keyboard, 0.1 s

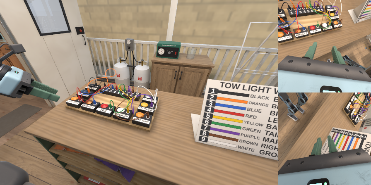R 427 251 118, -52 81 27, -43 -52 73, 21. L -299 229 310, 55 76 36, 64 -10 -77, 50. Base. Head 17 35. Camera 1363, 0 58 81, 100 0 0

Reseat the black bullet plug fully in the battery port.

B 0 1 -0.2
